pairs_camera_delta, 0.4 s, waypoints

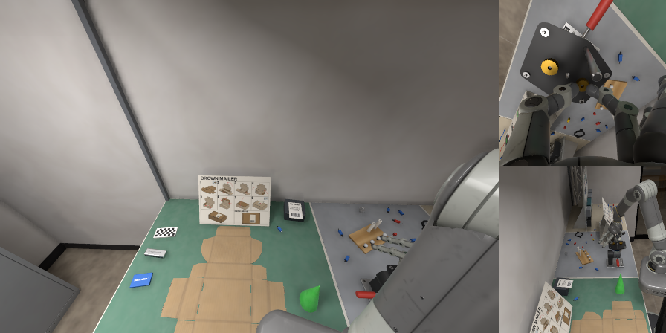R 576 378 589, 6 71 71, -52 -58 63, 11, tips 0 -19 176, 30 122 159, 0 15 177, -30 122 159. Base. Camera 903, 0 -79 -62

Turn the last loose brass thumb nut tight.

position x=+1 y=+3 z=+3 rotation rx=-1.2 ry=+32.2 rz=+37.7 grip=-11 thumb thumb_x=+0 thumb_y=+5 thumb_z=-2 index index_x=+0 index_y=-11 index_z=+9 middle middle_x=+0 middle_y=-8 middle_z=-2 ring ring_x=+0 ring_y=-13 ring_z=+9 | base forward=+0 left=+0 turn_left=+0.0
